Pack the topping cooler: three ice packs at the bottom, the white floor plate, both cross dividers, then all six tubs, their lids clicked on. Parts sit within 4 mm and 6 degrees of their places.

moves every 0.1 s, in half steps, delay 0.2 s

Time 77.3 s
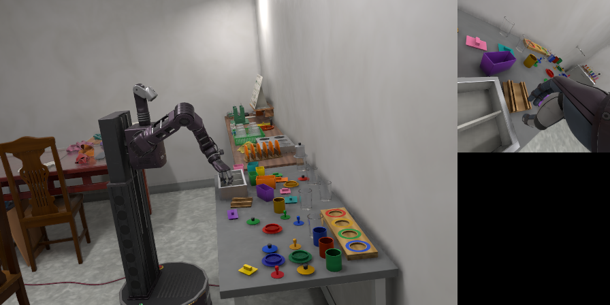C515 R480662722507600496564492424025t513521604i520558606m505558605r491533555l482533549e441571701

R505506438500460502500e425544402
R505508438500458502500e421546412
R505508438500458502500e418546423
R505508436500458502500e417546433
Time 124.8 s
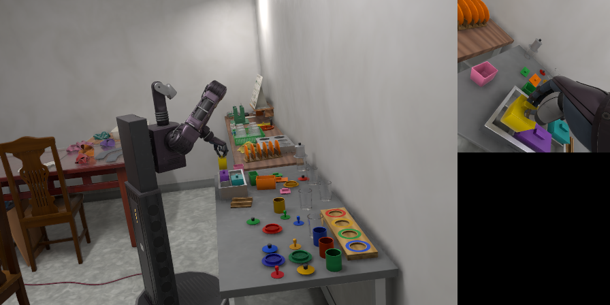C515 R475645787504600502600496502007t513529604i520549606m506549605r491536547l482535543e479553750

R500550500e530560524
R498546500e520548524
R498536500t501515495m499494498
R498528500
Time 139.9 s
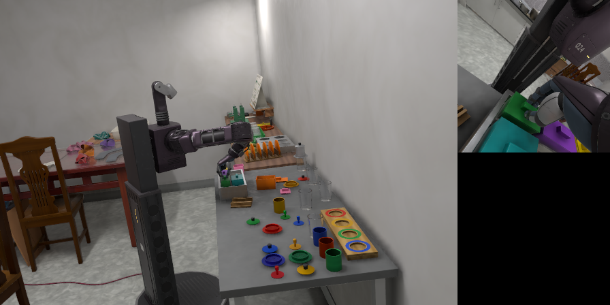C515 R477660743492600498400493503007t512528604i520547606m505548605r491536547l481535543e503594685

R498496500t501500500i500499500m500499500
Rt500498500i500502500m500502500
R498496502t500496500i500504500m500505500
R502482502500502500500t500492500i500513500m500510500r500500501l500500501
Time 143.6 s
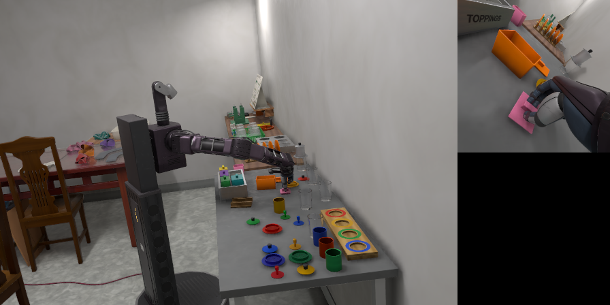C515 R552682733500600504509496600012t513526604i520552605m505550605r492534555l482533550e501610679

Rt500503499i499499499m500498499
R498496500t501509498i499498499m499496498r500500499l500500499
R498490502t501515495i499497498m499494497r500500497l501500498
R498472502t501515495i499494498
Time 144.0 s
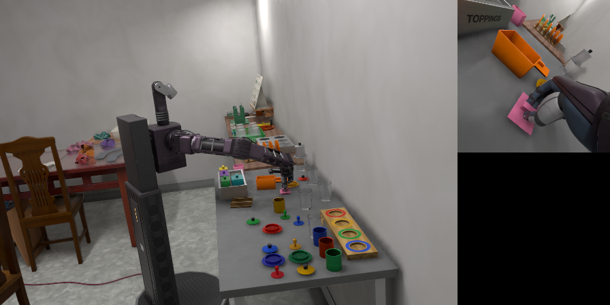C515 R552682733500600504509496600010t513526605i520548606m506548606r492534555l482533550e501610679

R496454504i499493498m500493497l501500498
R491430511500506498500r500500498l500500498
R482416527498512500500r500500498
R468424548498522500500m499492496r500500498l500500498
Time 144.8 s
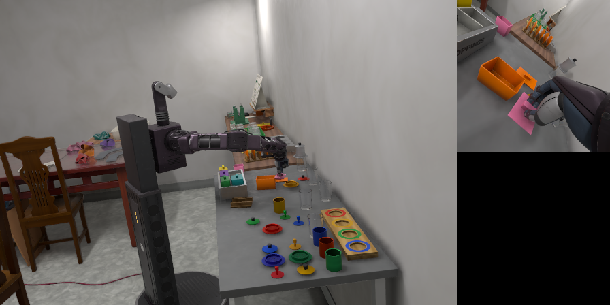C515 R546663742501600503523497597007t513528604i520549606m505548605r492534550l482533546e498600674

R449490584500540500500m500493497r500501498l500501498
R447490586500540500500
R449492584502540500500
R449494584502540500500
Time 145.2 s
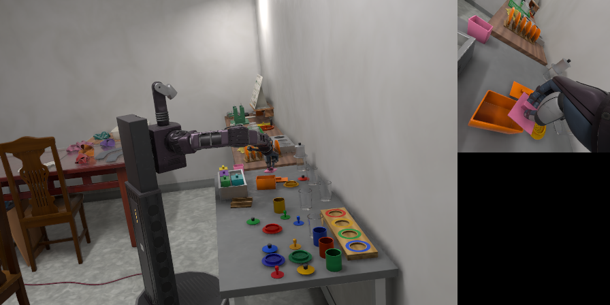C515 R536660759502600502548497588007t513528604i520549606m505548605r492534549l482534544e500596679

R449496584502540500500t500513496r499501500
R449496584500540500500
R449498584500540500500e521494612
R447502584500540500500e512486625
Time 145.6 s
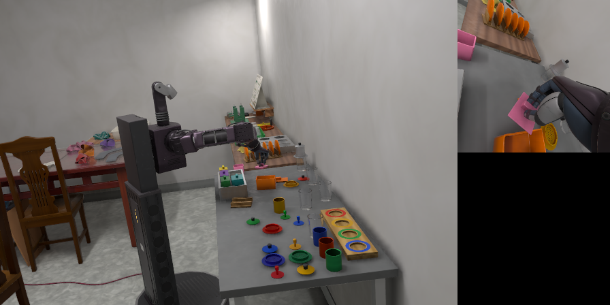C515 R526659776502600502570497572007t513528604i520549606m505548605r492535547l482535543e507596694

R447504584500540500500e502480631
R447506582500538500500e485468639
R447506584500538498500e469456646
R447508584500540498500e453456645
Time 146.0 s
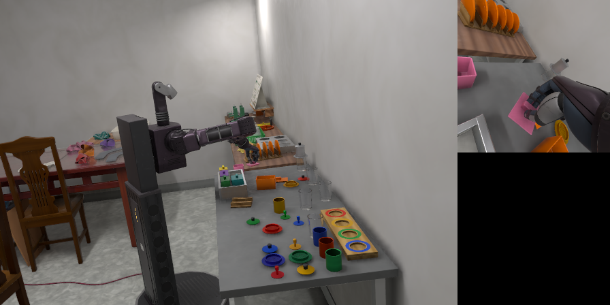C515 R516659793502600501587497549007t512528604i520548605m505548605r491535547l482535543e509593718

R447508582500540500500e439466640
R449510582500538500500e434486627
R450512578500534500500e446522600
R457510565502530500500e454534581
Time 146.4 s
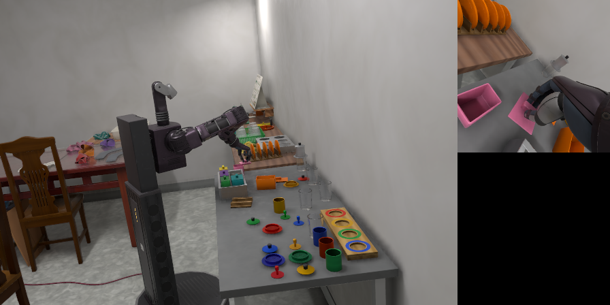C515 R505661810503600500597497524007t512528604i520548605m505548605r491535547l482535543e501585748

R468508548502524500500e459522559
R480504531500514498500e467504540
R489502513
R496500504500502500500
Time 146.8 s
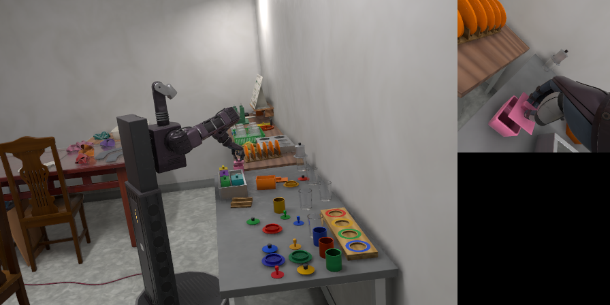C515 R497663824503600500600497502007t512528604i520548605m505548605r491535547l482535543e490589765

hold
hold
hold
hold
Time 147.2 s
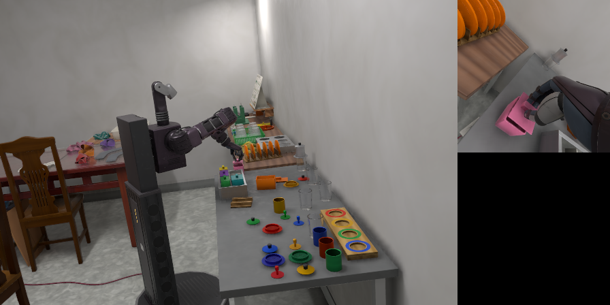C515 R496664826503600500600497499007t512528604i520548605m505548605r491535547l482535543e488590768

hold
hold
hold
R498498498
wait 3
R498506500502498498500
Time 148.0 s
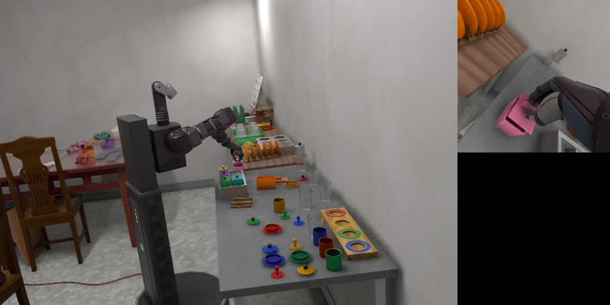C515 R496663825503600500600497499007t512528604i520548605m505548605r491535547l482535543e488589767

R498514498504496496500
R500520498t501513496i498493497r500501499e508520497
R500520500e506522498
R498522500e504526502
R498522500
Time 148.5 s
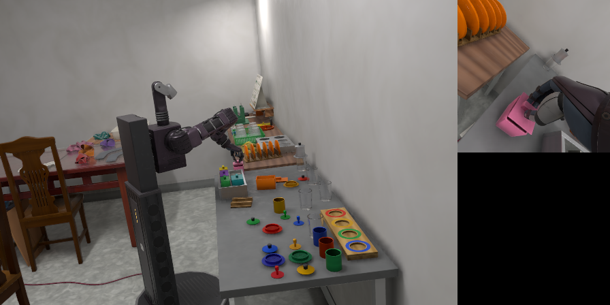C515 R496666825505600502600495501007t512528604i520548605m505548605r491536547l482535543e489591767

R498520500
R498526500
R498526500
hold
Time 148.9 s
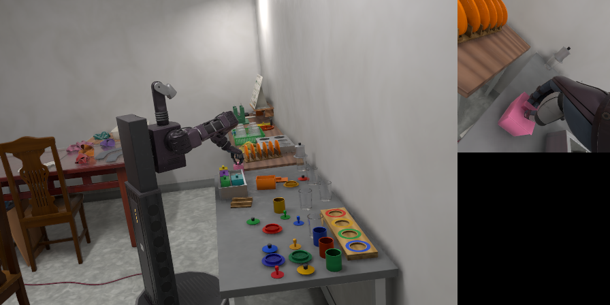C515 R496669825505600502600495501007t512528604i519548605m505548605r491536547l482535543e490595767

hold
R500506500
R498484500e496480500
R496448496e494450494
R495414484t502514495i500494498e495422482
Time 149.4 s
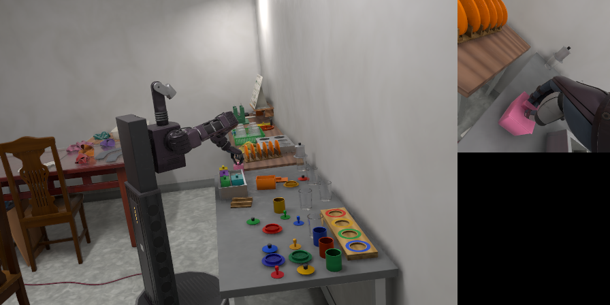C515 R496669825505600502600495501007t513529604i519549605m505548605r491536547l482535543e490595767

R491410455500498500500e505412460
R488422427500496500500e509408442
R485438407498494500500e501402434
R486450399e483396436
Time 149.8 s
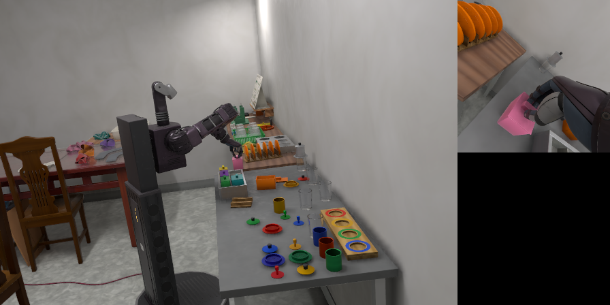C515 R495656822505600502600495501007t513528604i520549605m505548605r491536547l482535543e490582763

R484466398498496502500e470402442
R484476402498496502500e479426440
R486486419e496456446
R491492437498498502500
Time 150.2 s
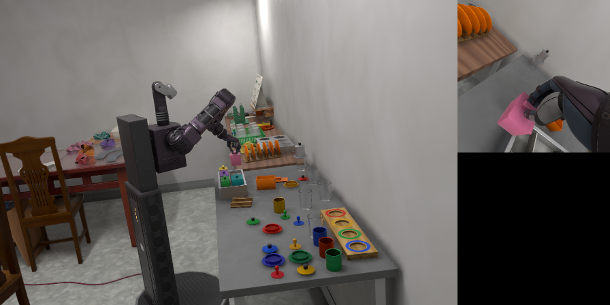C515 R493645802505600502600495505007t513528604i520549605m505548605r491536547l482535543e487562750

R495496463
R497500484
R496500496
hold
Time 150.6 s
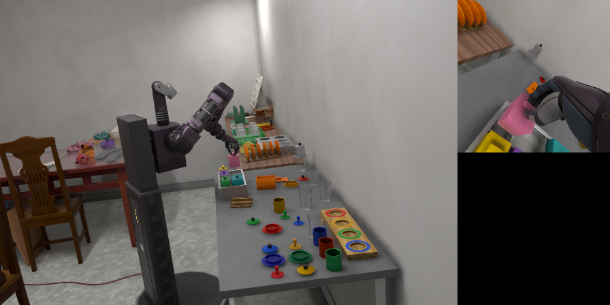C515 R491643789504600502600496507007t513528604i520549605m505548605r491536547l482535543e487556741

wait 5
R498500502
hold
hold
R498516502498498498500
R498532502498496498500
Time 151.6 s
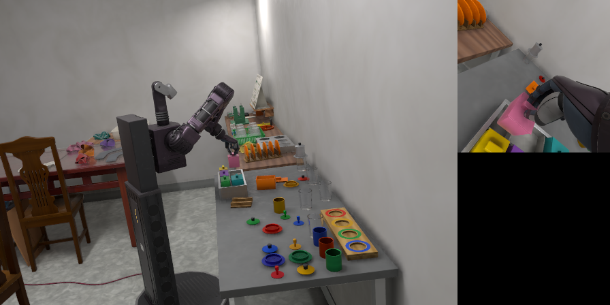C515 R491643788503600501600497507007t513528604i520549605m505548605r491536547l482535543e487556741

R498546502
R500548502
R498548500
R498546500e508530525
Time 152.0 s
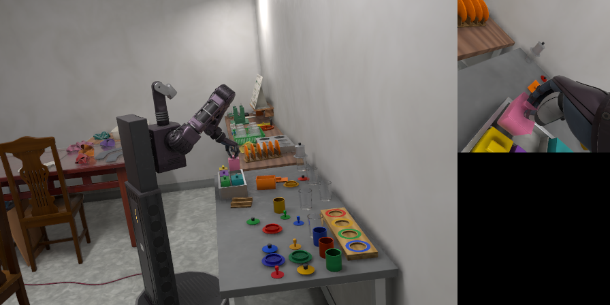C515 R491649788504600500600496508007t513528604i520549605m505548605r491536547l482535543e489559744

R498536500e504524520
R498526500e503518514
R498514500
R498506500
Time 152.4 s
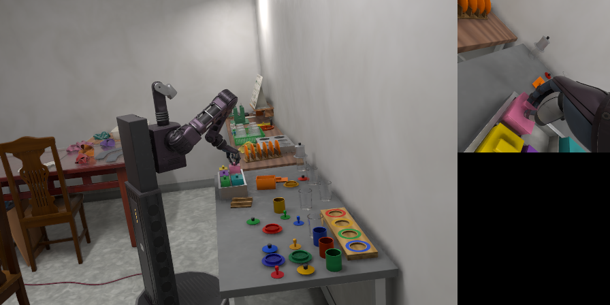C515 R491658788504600500600496508007t513528604i520549605m505548605r491536547l482535543e491566749

hold
hold
hold
Rt500507498i499497499m500497499
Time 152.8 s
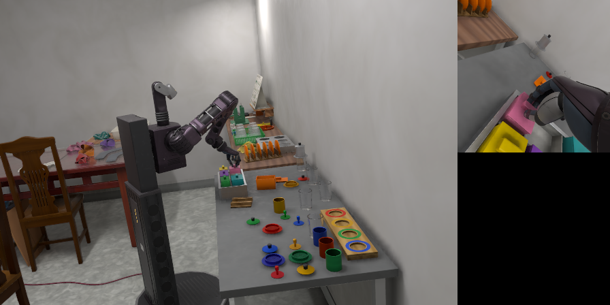C515 R491660788504600500600496508007t513528604i520549605m505548605r491536547l482535543e491567750

R498498502t500499500i500499500m500499500
Rt500498500i500502500m500502500
R498494500t500496500i500504500m500504500
R502480500500498500500t500493500i500509500m500511500r500500501l500500501
R508466499500494500500m500509500r500497503l500499504
R526464496500482500500t500497500m500505499r500498505l500499503e516482445
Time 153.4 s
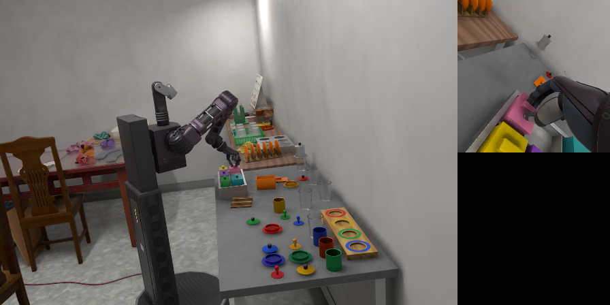C515 R491660788504600500600496509012t513526604i520551605m505550606r491536547l482535543e491567750

R543474493500468500500r500499503l501499505e534498422
R555488490500462500500r500500502e543516413
R559500491500460500500r500501503l501499503e547534407
R559508491500460500500e548548403
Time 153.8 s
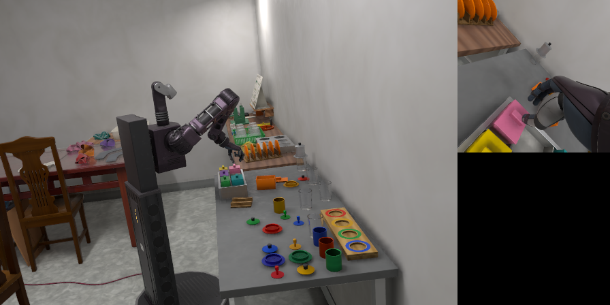C515 R496653788504600501598496521025t513520605i520558605m505558605r491534551l482534546e494564740

R559510491500460500500r500500502l500500501e542556405
R559512491500460500500r500500502l500500501e531558410
R559514493500460500500e524562418
R557516492500458500500r500500501e516558427
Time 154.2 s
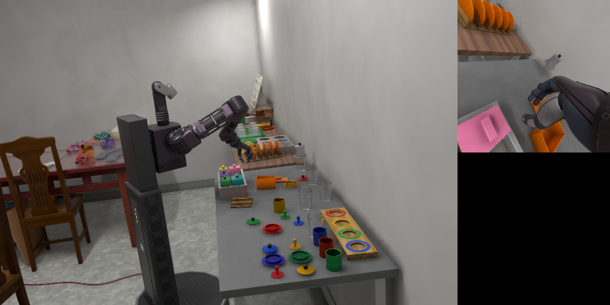C515 R508654786503600502588496547025t513520605i520558605m505558605r491535554l482533549e503572721

R559516491500458500500e511554437
R557520490500460500500e506546450
R559522491500460500500e505542464
R557524492500458498500e504536478
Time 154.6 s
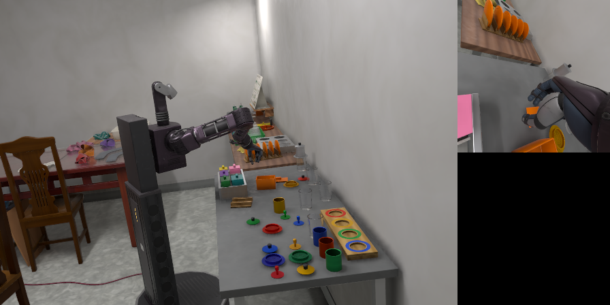C515 R521658784502600502571497570025t513520605i520558605m505558605r491534555l482533550e507584706

R559524493500458498500e505536488
R559526491500458498500e506542496
R561528491500460498500
R559532493500460498500
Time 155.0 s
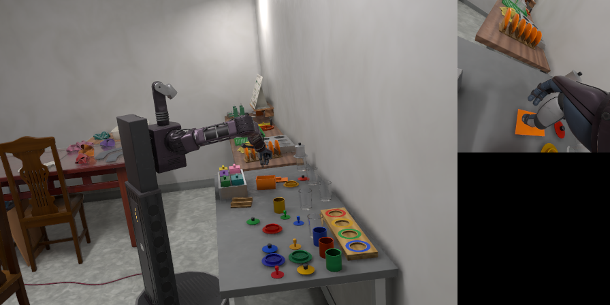C515 R533663782501600502548497588025t513520605i520558605m505558605r491534555l482533550e508591701

R555534492500460500500
R539540493502468500500
R522540498502480498500
R508530499500490498500
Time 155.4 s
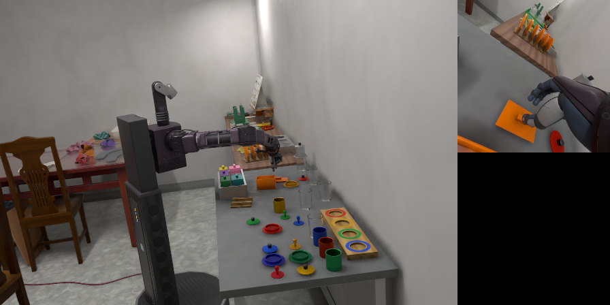C515 R546669780500600502523498597025t513520605i520558605m505558605r491534555l482533550e509604703

R502514500
hold
hold
hold
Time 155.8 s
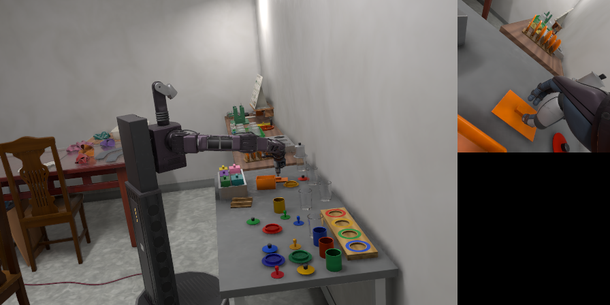C515 R549676779500600503513497599025t513520605i520558605m505558605r491534555l482533550e509612705

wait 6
R496512500
R496526500t500505500i500495500m500496500
R496530500
R498524500t500505500i500494500m500496500
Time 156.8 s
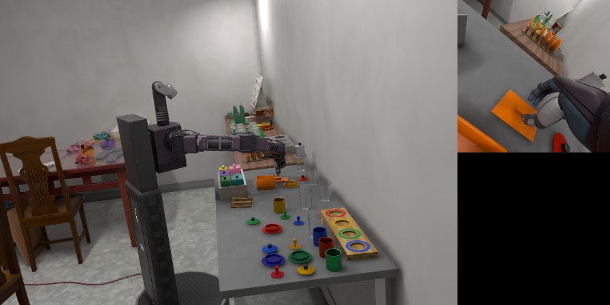C515 R549677779500600503513497599025t513520605i520558605m505558605r491534555l482533550e509612705

R496514500t500505500i500494500m500496500
Rt500504500i500494500m500496500
Rt500504500i500494500m500496500
Rt499500500i500499500m500496501
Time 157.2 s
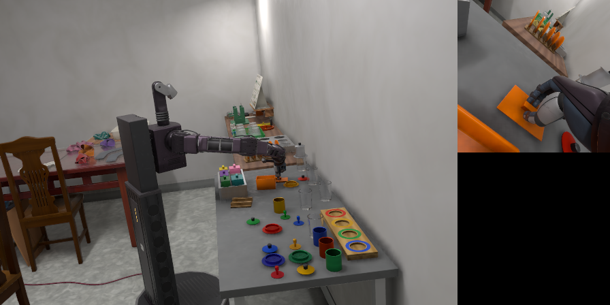C515 R549682779500600503513497599013t513526605i520552606m505553605r491534555l482533550e509615706

Rm500495500
Rt500505499i499496499m500499500
R498496500t501511497i499493498m500498498r500500499l500500499
R498492500t502516495i498491497m500496497r500500498l501500498
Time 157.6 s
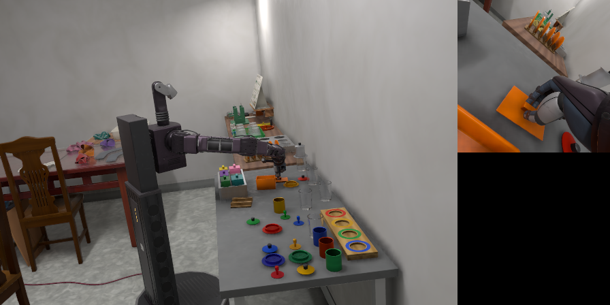C515 R549682779500600503513497599010t512526605i520549606m505549606r491534555l482533550e509615706

R498476502t502516495m499494497
R496456500r500500498l501500498e501468488
R489432491i498491497r500500498l501500498e500452474
R478418478m500494497r500500498e495444456
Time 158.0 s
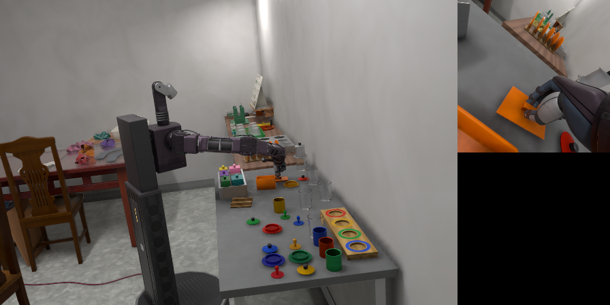C515 R549680779500600503513497599007t512529605i520548606m505549605r492534553l482533549e509614705

R459424457r500500498l500500498
R443446437500502500500
R435470429r500500498l500500498
R437488433
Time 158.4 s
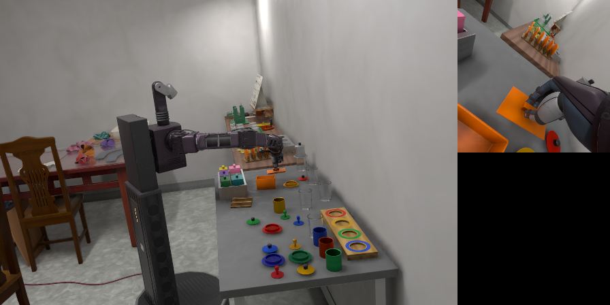C515 R545666775501600503514497599007t512529605i520548606m505549605r492534551l483533547e508604697

R450502448500502502500r500501498l500501498e471492438
R463508461
R476506476
R487504489t503515495r500501499l500501499
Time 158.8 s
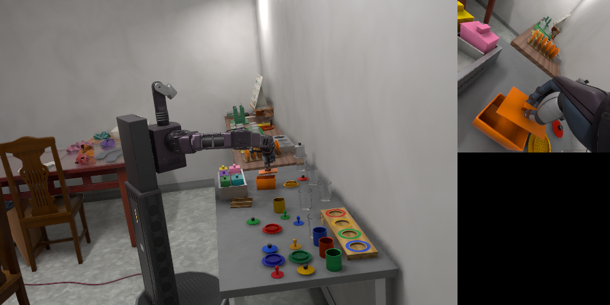C515 R533662761501600504515496599007t512529605i520548606m505549605r492534549l482533544e502600680

R494500498
hold
hold
hold
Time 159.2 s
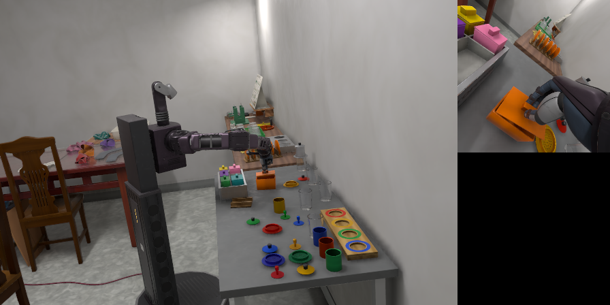C515 R530663758500600504515496599007t512529605i520548606m505549605r492536548l482535543e500600677

hold
R500506502500506504500
R500514504501514508500
R500518504
R498520502
R498522502500502500500
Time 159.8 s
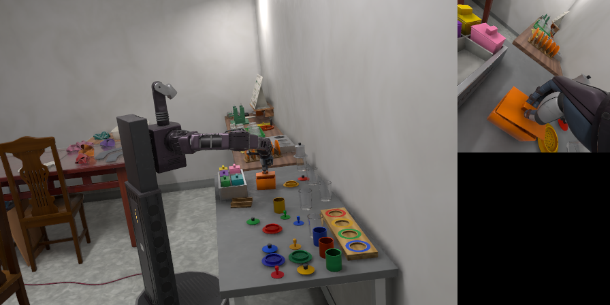C515 R530665758498600504520497598007t512529605i520548606m505549605r492536548l482535543e500601677

R498524502
R498522502
R498526500
R498526500
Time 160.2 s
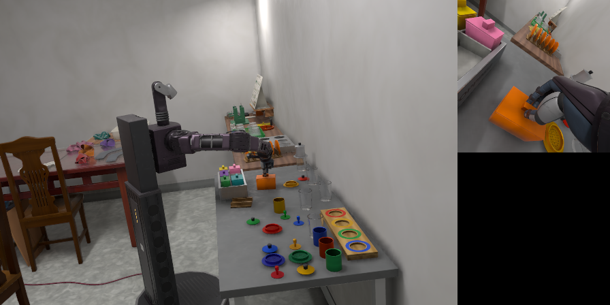C515 R530668758497600505522496597007t512528605i520547606m505549605r492536548l482535543e500602678

R498526500
hold
hold
R498506500
R498484500
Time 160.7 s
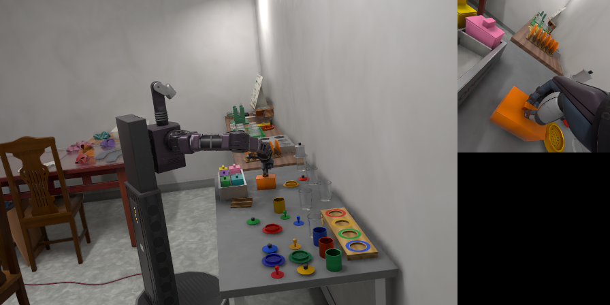C515 R530669758498600505523496597007t512529604i520547606m505549604r492536548l482535543e501603678

R498446502500498502500e493478489
R494410504500494500500e489464485
R477398506500476500500e493470491
R461408509500454500500e498480500
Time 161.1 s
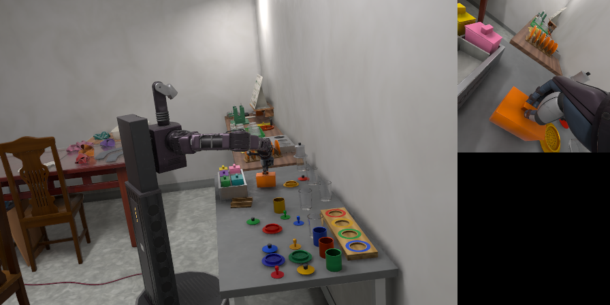C515 R530662758496600504522496598007t512528605i520548606m505549605r492536548l482535543e500601677

R451428512500436500500e507486515
R445448514500428502500t501515495r500501499e512492523
R441462515500424502500e517496533
R441470515500424502500e519494540
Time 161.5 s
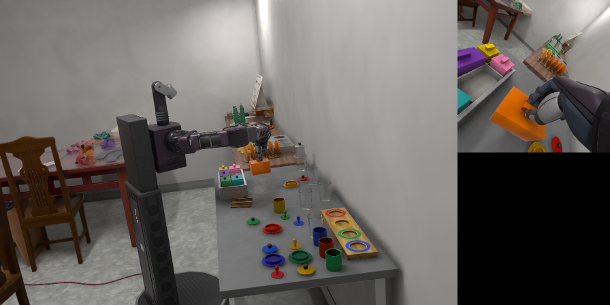C515 R523645760496600503488497599007t512528605i520548606m505549605r492536548l482535543e499596677

R441478515500422500500e521494546
R441484515498422500500e522498552
R441494515498424500500e520496554
R441500515498424502500e517478562
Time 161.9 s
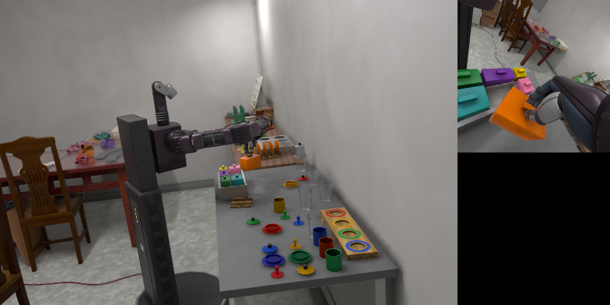C515 R511640762495600500439497579007t512529605i520547606m505549605r492537547l482535543e503595684

R441506515500424502500e513466565
R441510513500426500500e509460567
R447516512500436500500e505466563
R455516509498446500500e501468558
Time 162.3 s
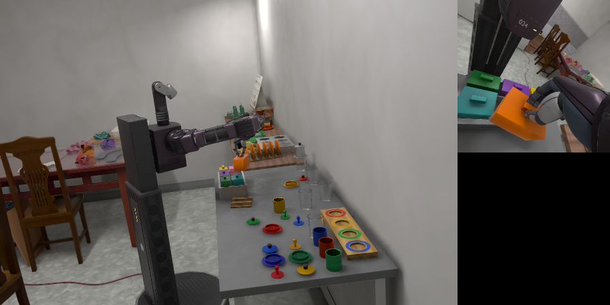C515 R499640765495600497407497536007t512529605i520547606m505549605r492537547l482535543e507591697

R471510506498464500500e499478540
R484504503500482500500e498486520
R494500502
hold
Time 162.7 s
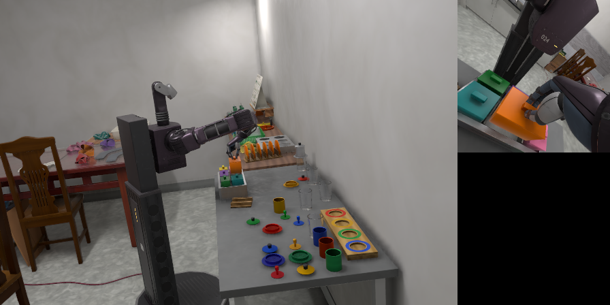C515 R492643767497600494400497503007t512529605i520547606m505549605r492537547l482535543e507584708

R498498502500500500500
Rt503515495
hold
hold
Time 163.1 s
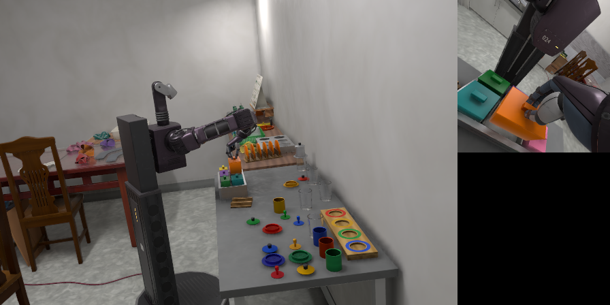C515 R491643767497600495400497502007t512529605i520547606m505549605r492537547l482535543e507584709

hold
R498516500502504500500
R498534500502508502500
R498546500
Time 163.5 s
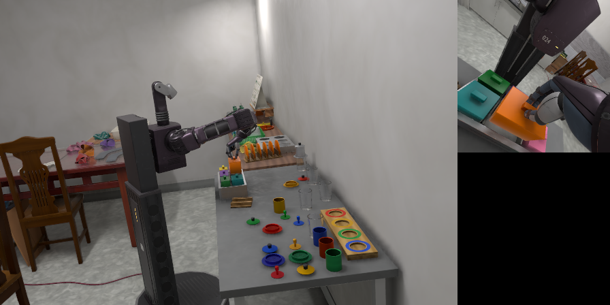C515 R491643767497600495400497502007t512529605i520548606m505549605r492537547l482535543e507584709

R498548500
R498548502e505522508
R498544502e504516506
R498536502
